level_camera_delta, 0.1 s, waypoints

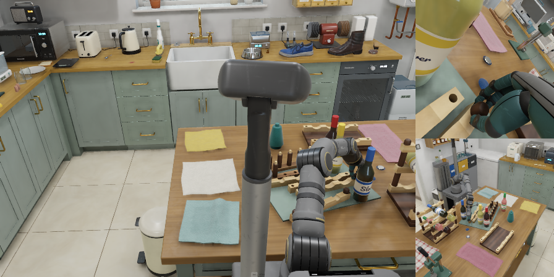R 574 859 1114, 2 100 2, 90 -2 43, 16, tips 13 27 103, 21 55 105, 4 55 105. Base. Camera 908, -2 51 86, 100 4 0

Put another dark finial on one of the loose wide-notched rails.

R500496500498500500502t500500500i500502500m500501500 B501500500
